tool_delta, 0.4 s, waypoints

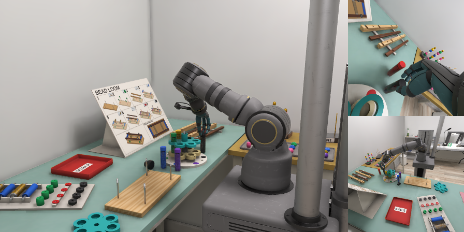R 118 408 1403, 0 100 1, 56 0 83, 23, tips 13 22 105, 18 56 105, 3 57 105. Base. Camera 501, 0 23 97, 100 1 0

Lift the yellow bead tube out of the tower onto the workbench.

R536444457500500512513t500493500i500506500m500506500 B500500500
